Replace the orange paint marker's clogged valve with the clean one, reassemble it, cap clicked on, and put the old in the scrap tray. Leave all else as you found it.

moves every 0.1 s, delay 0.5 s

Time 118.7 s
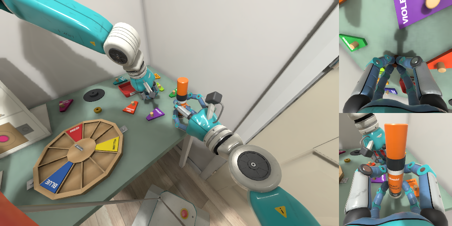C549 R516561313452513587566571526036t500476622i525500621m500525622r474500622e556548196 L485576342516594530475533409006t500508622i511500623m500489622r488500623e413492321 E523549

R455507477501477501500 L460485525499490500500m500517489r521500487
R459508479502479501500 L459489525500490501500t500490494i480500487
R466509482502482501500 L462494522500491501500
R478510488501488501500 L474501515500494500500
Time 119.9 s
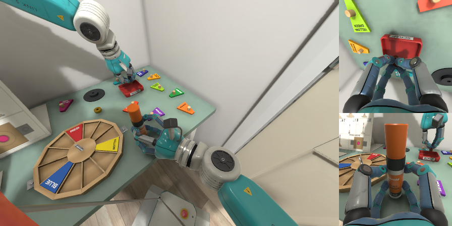C549 R486570298416508553542571557036t500476622i525500621m500525622r474500622e561547207 L461569357508594532496532405005t500508621i511500623m500490622r488500624e399481318 E523549

L500499500
L500501501
Ri468500481m501468481 L499503501
Rm501468481 L498504501
Rm501468481 L498504502
Rm501468481 L499505502
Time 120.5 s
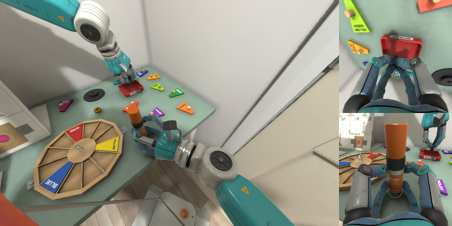C549 R486570298415508553542571557036t500476622i525500621m500525622r474500622e561547207 L461569357508594532496532405005t500508621i511500623m500490622r488500624e399481318 E523549

Rm501468481 L499505501
Rm501468481 L499504500
Rm501468481 L499504500
Rm501468481 L500504500
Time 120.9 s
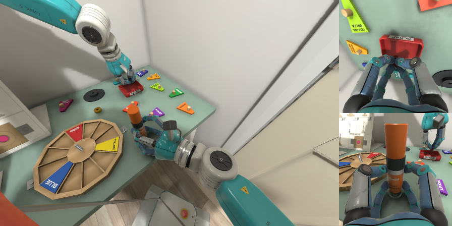C549 R486570298415508553542571557036t500475622i525500621m500525622r474500622e561547207 L461571358508594532496532405005t500508621i511500623m500490622r488500624e400482318 E523549

Rm501468481 L500504500
Rm501468481 L500504499
Rm501468481 L500504499
Rm501468481 L500504500
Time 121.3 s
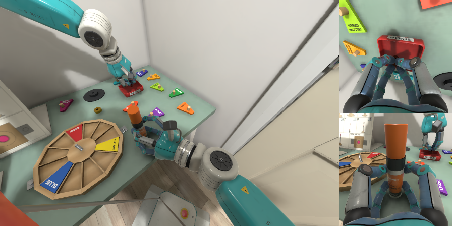C549 R486570298415508553542571557036t500475622i525500621m500525622r474500622e561547207 L460573358508594532496532405005t500508621i511500623m500490622r488500624e400483318 E523549

R500499500500500500500m502468481 L500499500
Rm502468481
Rm502468481
Rm502468481
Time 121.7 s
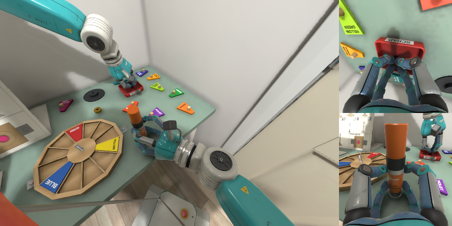C549 R486570298415508553542571557036t500476622i525500621m500525622r474500622e561547207 L461575358508594532496532405005t500508621i511500623m500490622r488500623e401485318 E523549

Rm502468481
Rm502468481
Rt500521489i471500483m502471483r530500483
Rt500510496i486500494m501486494r515500494 Lt500493496i484500490m500514492r517500490
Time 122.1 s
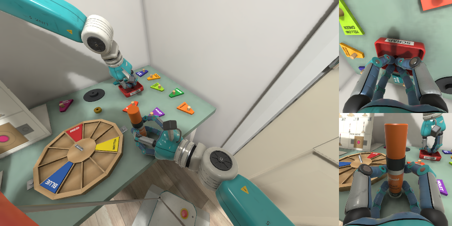C549 R486570298415507553542571557036t500476622i525500621m500525622r474500622e561547207 L461575358508594532496532405005t500508621i511500623m500490622r488500624e401485318 E523549

Rt500499500i500500501m500500501r500500501 Lt500501499i494500495m500504497r507500495
Rt500498500i501500500m500501500r498500500 Lt500508501i505500499m500495500r496500499
Rt500497500i502500500m500502500r498500500 Lt500510502i507500500m500492501r494500500
Rt500497500i503500500m500503500r497500500 Lt500509502i508500501m500491502r493500501
Rt500490500i511500500m500511500r490500500 Lt500505501i505500501m500494502r495500501
Rt500486500i515500500m500515500r486500500 Lt500501500m500498500
Rt500490501i512500501m500512501r489500501
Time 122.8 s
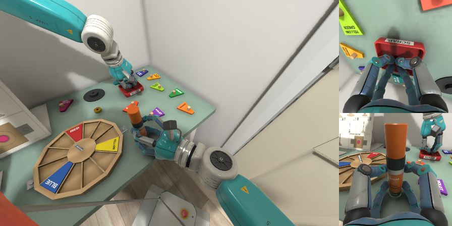C549 R486570298415508553542571557040t500473622i527500622m500527622r472500623e561547207 L461575358508594532496532405008t500510622i511500622m500489621r488500623e401485318 E523549

Ri506500501m500506501r495500501
R500498499
R505498495 L499492499m500500501
R513497491m500499500 L499482499
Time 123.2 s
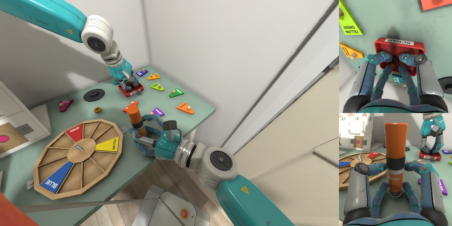C549 R486570298415508553542571557057t500464622i535500622m500535623r464500623e561547207 L461575358508594532496532405024t500519623i518500623m500482623r482500623e401485318 E523549

R520494487 L500473498
R523491485 L500467496
R525483483 L498458492
R526473483 L497450488
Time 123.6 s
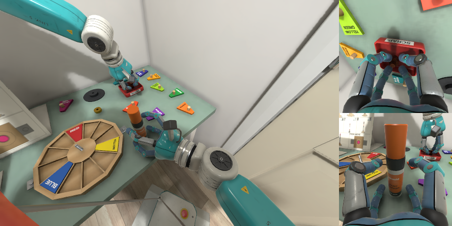C549 R486570297415508553542571557069t500459623i541500623m500541623r459500623e562547206 L460575358508595532496532405023t500518623i518500623m500482623r482500623e401484318 E523549

R523471485 L497454488
R517476489 L497467491
R509485494 L498482495
hold
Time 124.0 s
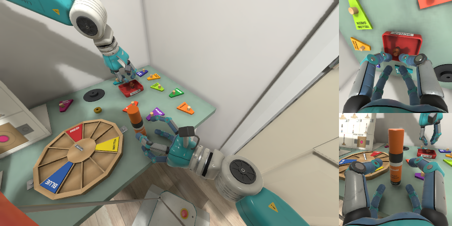C549 R496566291415508553542571557068t500459623i541500623m500541623r459500624e571548199 L460561357508594532496532405023t500518623i518500623m500482624r482500623e396476317 E523549

R500498500
hold
hold
hold
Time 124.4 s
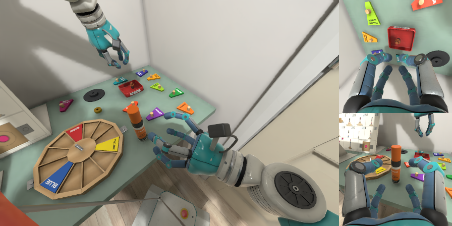C549 R503557287415508552542570557068t500459623i541500623m500541623r459500624e581547194 L459547353508594532495532405023t500518623i518500623m500482624r482500623e392468315 E523549

hold
R500499500
hold
hold
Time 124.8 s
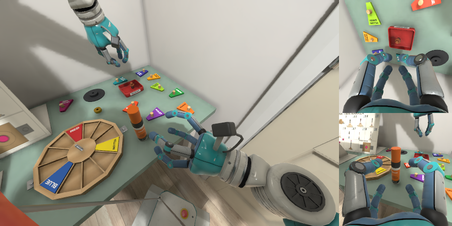C549 R504557287415508552542570557068t500459623i541500623m500541623r459500624e581547194 L459546353508594532495532405023t500518623i518500623m500482624r482500623e392468315 E523549

R500499499
hold
hold
hold
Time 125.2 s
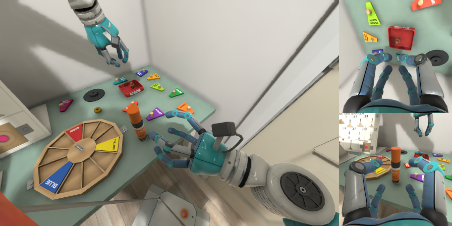C549 R504557287415508552542570557068t500459623i541500623m500541623r459500624e581547194 L459546353508594532496532405023t500518623i518500623m500482624r482500623e392468315 E523549

hold
hold
hold
hold
R500499500
done
